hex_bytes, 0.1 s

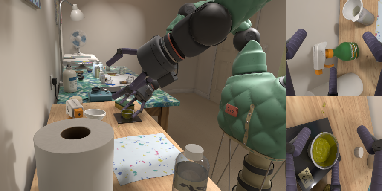R -63 328 867, -62 53 -58, -39 -85 -36, 82. L -54 116 493, -74 58 32, 62 42 66, 94. Camera 372, 1 28 96, 100 -5 0

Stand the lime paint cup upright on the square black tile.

7F8809775800800800336800800800800800800131
